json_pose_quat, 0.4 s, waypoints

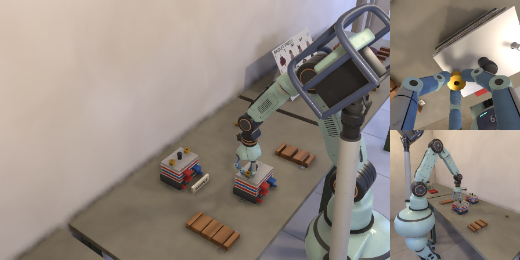R 389 -5 125, 0 0 -100, -88 -47 0, 22, tips 0 -16 147, 18 9 146, -18 11 147. Base. Camera -297 1160 1269, 52 -64 -57, -78 -62 -2
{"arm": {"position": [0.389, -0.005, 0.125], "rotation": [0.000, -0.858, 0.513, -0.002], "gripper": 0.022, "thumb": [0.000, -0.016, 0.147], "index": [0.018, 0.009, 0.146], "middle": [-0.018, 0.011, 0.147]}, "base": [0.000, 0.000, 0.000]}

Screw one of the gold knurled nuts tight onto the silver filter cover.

{"arm": {"position": [0.389, -0.006, 0.127], "rotation": [0.000, -0.776, 0.631, -0.002], "gripper": 0.007, "thumb": [-0.001, -0.004, 0.140], "index": [0.003, 0.004, 0.139], "middle": [-0.003, -0.002, 0.138]}}
